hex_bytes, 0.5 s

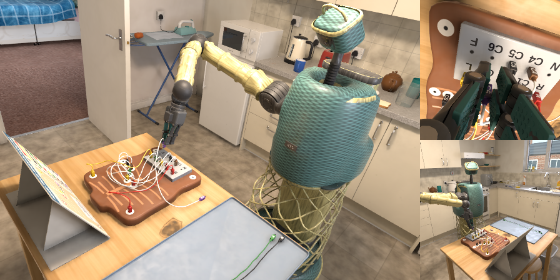R -99 701 1130, -19 96 -21, 73 0 -68, 11. Base. Camera 846, 6 51 86, 99 -12 0

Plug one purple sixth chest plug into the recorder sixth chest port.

91F7EF9FB800800800F1F800800800
